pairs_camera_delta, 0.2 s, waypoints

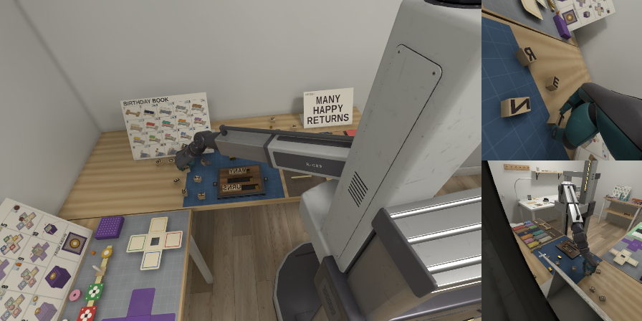R -260 37 1135, -5 39 92, -94 29 -18, 9, tips 15 29 122, 15 69 123, 6 36 87, -8 31 78, -18 32 70. Base. Camera 848, -8 -69 -72

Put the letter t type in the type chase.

position x=-1 y=-2 z=-2 grip=-9 thumb thumb_x=+2 thumb_y=+17 thumb_z=-6 index index_x=+3 index_y=-17 index_z=-4 middle middle_x=+0 middle_y=-2 middle_z=-4 ring ring_x=+0 ring_y=-1 ring_z=-4 little little_x=+2 little_y=-1 little_z=-4 | base forward=+0 left=+0 turn_left=+0.0
